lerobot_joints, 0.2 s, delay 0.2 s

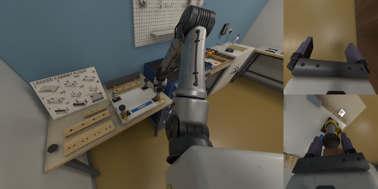R joints 7 134 -85 111 -26 26 35, 78 -681 976, 0 0 -100, -99 12 0, 56. L joints 24 -11 138 48 6 9 140, 75 360 392, -31 43 -84, 93 31 -19, 94. Torso joints 337. Base. Head -85 44. Camera 167 -82 1490, 6 -72 -69, -100 -9 0
{"right_j1.pos": 7.4, "right_j2.pos": 133.8, "right_j3.pos": -84.7, "right_j4.pos": 110.8, "right_j5.pos": -26.1, "right_j6.pos": 26.1, "right_j7.pos": 34.6, "right_grip.pos": 60, "left_j1.pos": 24.2, "left_j2.pos": -10.9, "left_j3.pos": 138.0, "left_j4.pos": 48.4, "left_j5.pos": 5.8, "left_j6.pos": 8.5, "left_j7.pos": 139.6, "left_grip.pos": 100, "t1.pos": 336.6, "forward.pos": 0.0, "left.pos": 0.0, "turn_left.pos": 0.0, "pan.pos": -84.9, "tilt.pos": 44.0}

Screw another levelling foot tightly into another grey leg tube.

{"right_j1.pos": 21.4, "right_j2.pos": 133.0, "right_j3.pos": -86.9, "right_j4.pos": 110.9, "right_j5.pos": -48.4, "right_j6.pos": 32.7, "right_j7.pos": -2.3, "right_grip.pos": 60, "left_j1.pos": 24.0, "left_j2.pos": -10.8, "left_j3.pos": 137.9, "left_j4.pos": 47.9, "left_j5.pos": 5.8, "left_j6.pos": 8.8, "left_j7.pos": 139.6, "left_grip.pos": 100, "t1.pos": 337.6, "forward.pos": -0.1, "left.pos": -0.1, "turn_left.pos": 0.0, "pan.pos": -84.8, "tilt.pos": 44.1}
